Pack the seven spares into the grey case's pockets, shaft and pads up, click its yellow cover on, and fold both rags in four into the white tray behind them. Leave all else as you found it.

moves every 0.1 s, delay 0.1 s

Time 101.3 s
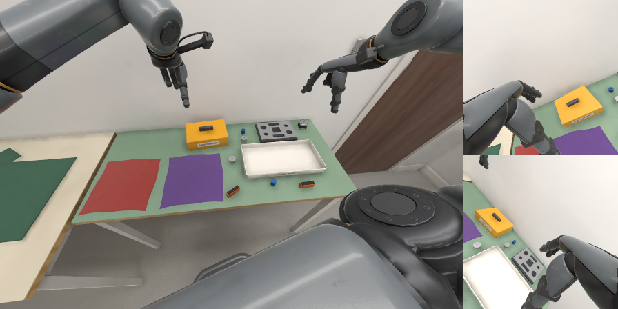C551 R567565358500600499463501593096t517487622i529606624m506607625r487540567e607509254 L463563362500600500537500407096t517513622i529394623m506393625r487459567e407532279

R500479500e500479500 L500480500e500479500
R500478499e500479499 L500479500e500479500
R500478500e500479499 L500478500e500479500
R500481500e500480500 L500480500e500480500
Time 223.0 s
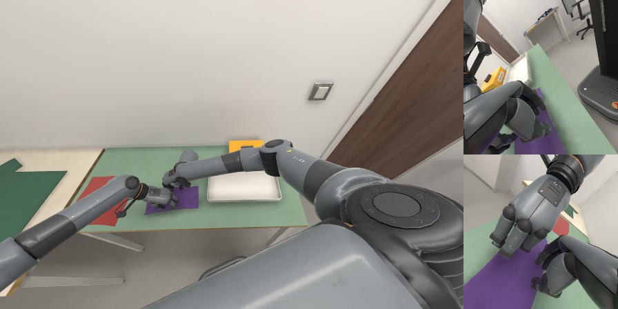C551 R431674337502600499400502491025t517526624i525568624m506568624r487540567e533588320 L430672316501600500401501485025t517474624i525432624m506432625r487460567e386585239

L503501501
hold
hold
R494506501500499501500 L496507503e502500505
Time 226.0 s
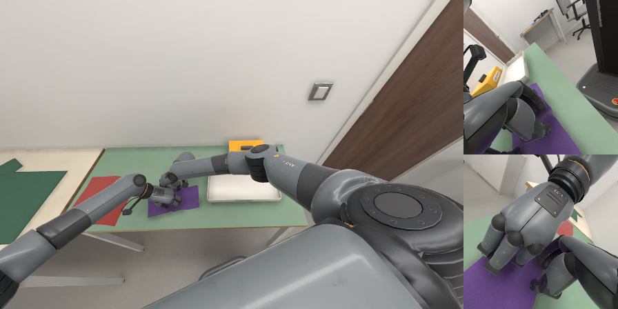C551 R426679338500600500401500486030t517523624i526570624m506569624r487540567e523590316 L430679319501600501401501488027t517475624i525431624m506431624r487460567e389588243

R500508499t500505500i500496500m500496500 L501508500t500494500i500504500m500504500
R501506500i500496500m500496500 Lt500499500
Rt500506500i500496500m500496500 Li500504501m500504501
R500505500t501505500i500496500m500496500 L498504500i500504501m500504501
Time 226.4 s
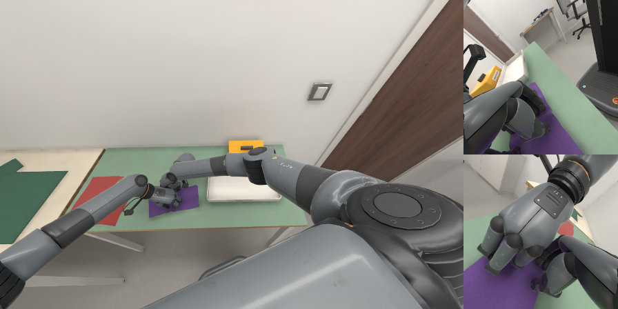C551 R426681339500600500401500486026t516525624i525567624m506567624r487540567e521590315 L430680320500600501401500488022t517472624i525434624m506434624r487460567e390590245

R500505500t500506499i500496500m500496500 Li500505500m500505500
Rt501506499i500495500m500496500 Li499507500m500506500
Rt500506500i500495500m500496500 Li499506500m500506500
Rt501500500i499494500m500496500 Li499506500m500506500
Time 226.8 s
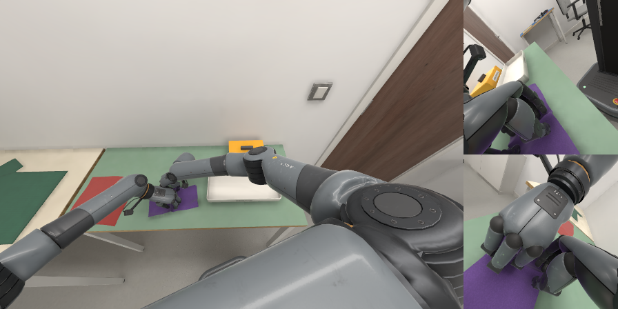C551 R426681338500600500401500486017t516529624i525563625m506561624r487540567e521590315 L430680320501600501401501488017t517474624i525440625m506440625r487460567e390589244

Ri499494500m500496500 Li499507500m500506500
Ri499494499m500495500 Li499507500m500506500
Rt500499500i499493499m500495500 Li499508498m500506499
Ri499494500m500495500 Lt500497500i500503499m500502499
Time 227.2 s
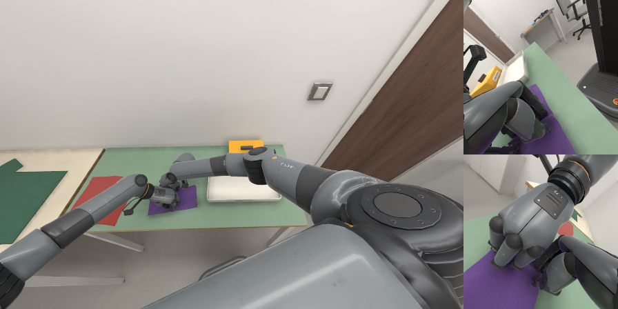C551 R425681338500600500401500486011t517530624i524558625m506557624r487540567e521590315 L430680320501600501401501488011t517474624i524446626m506446625r487460567e390589244

Ri499494500m500495500 Lt501486497i499506498m500505497r500500498
Ri499493499m500495500 Lt502476493i499511496m500509495r500500497
Rt501507499m500498499 Lt504470488i499515493m500513493r500500497
R503505501t502519495i499490496m500494496r500500497 Lt503472489i499515493r500500497
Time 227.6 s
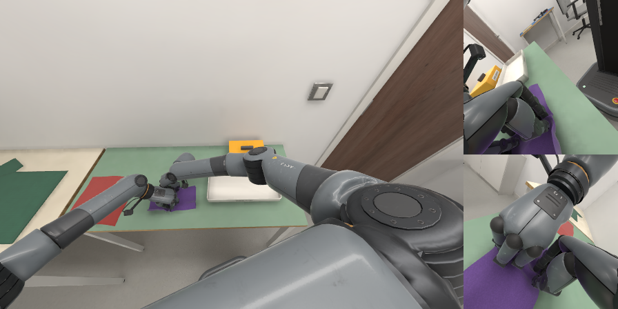C551 R425681338500600500401500486005t517529624i524551625m506549625r487540567e522590315 L430680320500600501401501488000t517468623i524453624m506452623r487460565e390589244

Rt503529489i499486494m500490493 Lr500500497
Rt503529488i499484493m500489493r500500497 Lt503472489m500512494r500500497
Rr500500497 Lt504471488m500513493r500500497
Rt504529488m500489494r500500497 Lr500500497
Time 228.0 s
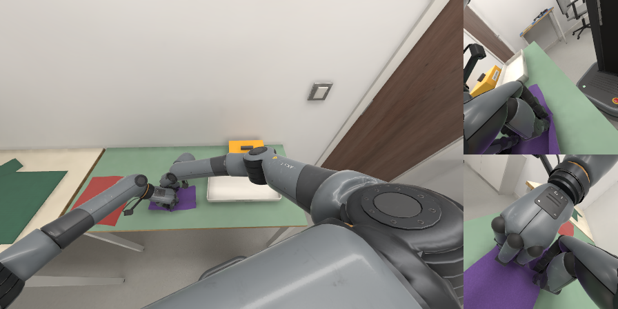C551 R426681338500600499401500486000t517534623i524550625m506547623r487540564e522590315 L430680320500600501401500488000t517468623i523453624m506453623r487460561e390589244

Ri499483492m500488493r500500497 Lt504470488
R501499501t504530487r500500497 L500498499r500499498
R501489501m500488493 L500488499m500513493
R500475502r500501497 L500475500r500499499
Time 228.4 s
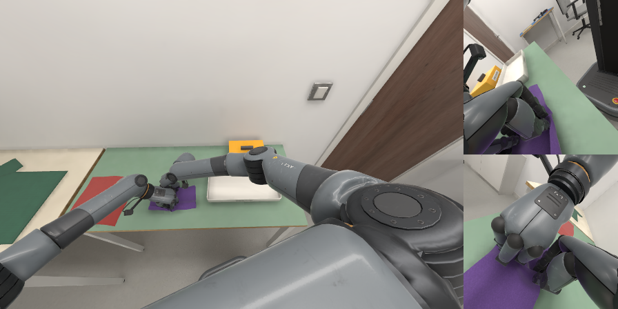C551 R426680338500600499401500486000t517534623i524550625m506547623r487541560e522590315 L430680319500600501401501488000t517467623i524453624m506453624r487460558e390589244

R500461501 L500462500m500514492r500499499
R501454500e517478519 L500455499t504469488r500499499e485476493
R501451500r500501499e515476518 L500452499r500499499e485474494
R504452503e517477516 L504454501
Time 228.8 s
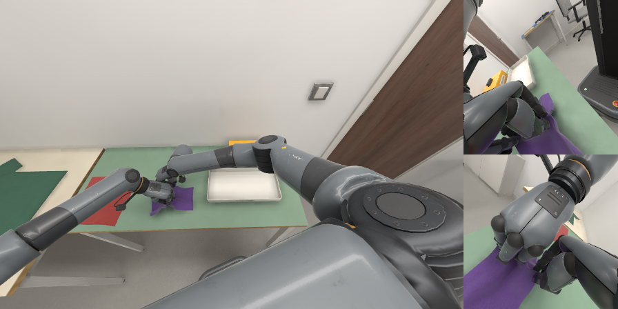C551 R426666338500600500401500486000t517534623i524550625m506546623r487541557e529584322 L430665319500600501401501488000t517467623i524453624m506453624r487458557e384582241

R511456507500501500500r500501499e522479515 L512458506t504469487
R522465513500502500500 L522466513499502500500
R535479519499503500500 L534481518499503500500
R544491523499504499500 L542492523500504500500
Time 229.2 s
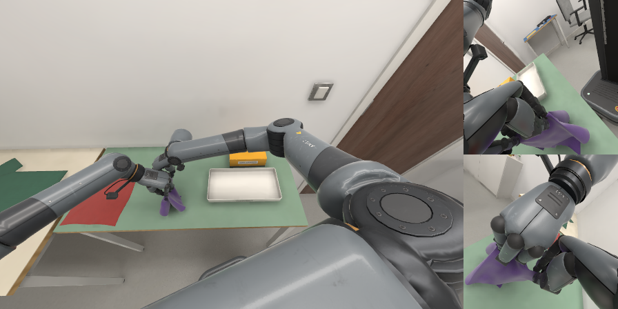C551 R431648341500600500401500488000t517534623i524550625m506546623r486543556e539575328 L435647322501600501401501489000t517467624i524452624m506453625r486458556e382575242

R545498524500504499500 L543498523500504500500
R541500522500503500500 L540500521500503500500
R534500518499502500500e526492500 L534500518500503500500e519504527
R527499514500502499500 L527500514e516501522
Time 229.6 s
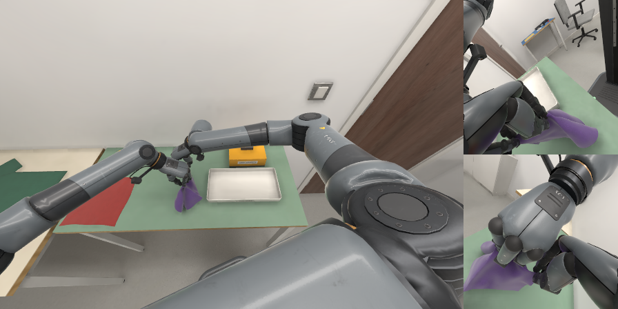C551 R449646350500600500400500493000t517534623i524550625m506546623r486543556e555572329 L453644331500600500400500495000t517467624i524452624m506453625r486458556e389578255

R520500510500502499500 L520500511501502500500
R513501506 L512501506
L506500503
hold
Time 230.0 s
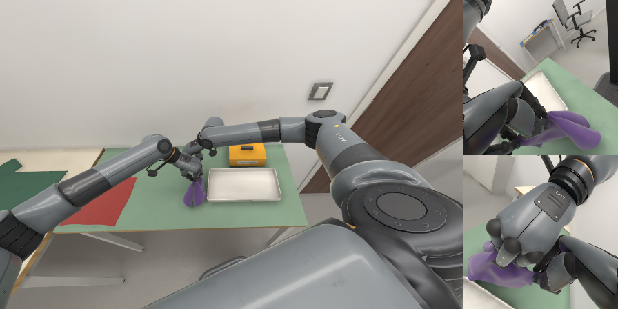C551 R458646355501600499400501496000t517535623i524550625m506546623r486543556e562570329 L462644336500600500400500498000t517467624i524452624m506453625r486458556e395579263

hold
R500500500
hold
hold
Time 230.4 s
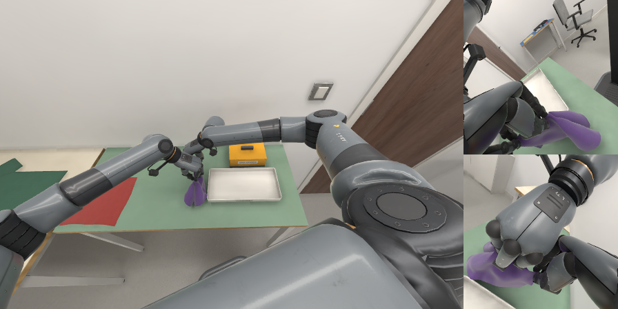C551 R459645355501600499400501496000t517535623i524550625m506546623r486543556e562570329 L463644336500600501400500498000t517467624i524452624m506453625r486458556e396579263

hold
R501500501
hold
R500499500
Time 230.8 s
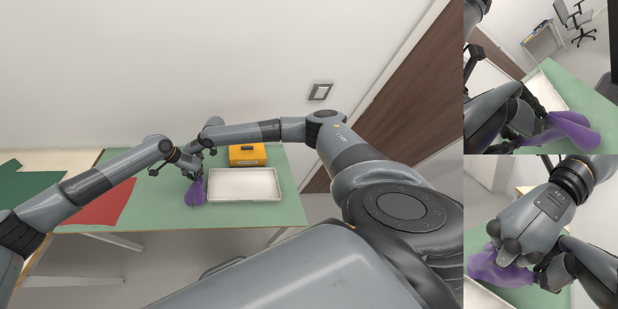C551 R459646355501600499400501496000t517535623i524550625m506546623r486543556e562570329 L463644336500600501400500498000t517467624i524452624m506453625r486458556e396579263

hold
hold
hold
R490494499500501500500 L490493498
R481488497500502500500 L480487496500502500500
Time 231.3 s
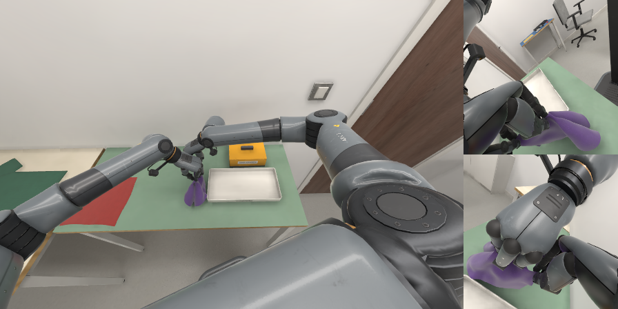C551 R459645355501600499400501496000t517535623i524550625m506546623r486543556e562570329 L463644336500600501400500498000t517467624i524452624m506453625r486458556e396579263

R476487492500504500500 L473488492500505499500
R476492487500507500500 L471492486500507499500
R477496483500510500500 L470496482499509500500
R479499481501511500500 L471499481499511500500
